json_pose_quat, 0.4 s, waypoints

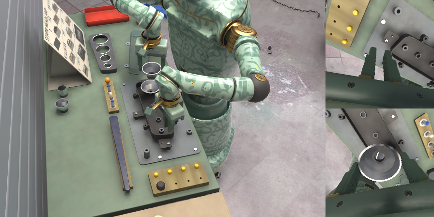R 441 115 231, 0 -1 -100, 72 -69 1, 72. L 541 340 172, 0 0 -100, -14 -99 0, 15. Base. Camera 1057 946 1083, -44 -54 -72, -78 62 0
{"right": {"position": [0.441, 0.115, 0.231], "rotation": [0.006, 0.921, 0.391, 0.000], "gripper": 0.072}, "left": {"position": [0.541, 0.340, 0.172], "rotation": [0.001, 0.997, -0.071, -0.002], "gripper": 0.015}, "base": [0.000, 0.000, 0.000]}

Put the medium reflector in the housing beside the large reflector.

{"right": {"position": [0.442, 0.131, 0.125], "rotation": [0.000, 0.917, 0.399, 0.003], "gripper": 0.070}, "left": {"position": [0.541, 0.339, 0.173], "rotation": [0.001, 0.997, -0.074, -0.002]}, "base": [-0.001, 0.000, 0.000]}
